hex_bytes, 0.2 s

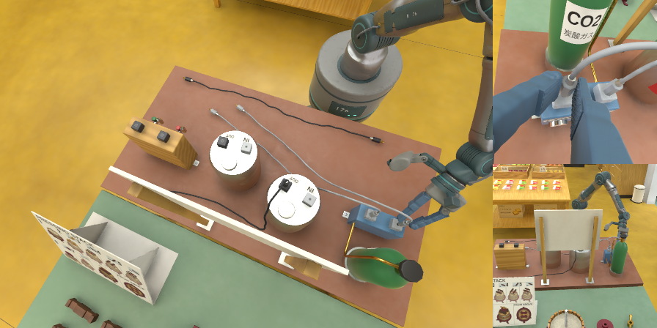R 408 802 94, -55 65 -53, -71 -3 70, 18. Base. Camera 980, -8 94 33, 100 9 0

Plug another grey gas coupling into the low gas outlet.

7B87FB840800800800FFF800800800
